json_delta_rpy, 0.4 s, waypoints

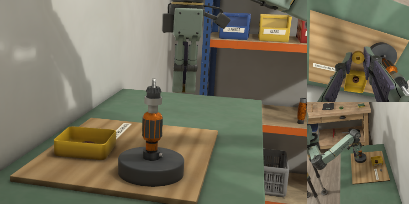R 633 -160 988, 0 1 -100, -27 96 1, 24. Camera 502 691 1160, 21 -95 -24, -97 -23 3

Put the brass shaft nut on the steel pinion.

{"arm": {"position": {"x": 17.0, "y": 54.5, "z": 65.4}, "rotation": {"roll": -0.3, "pitch": 0.3, "yaw": 9.8}, "grip": 0.16}}
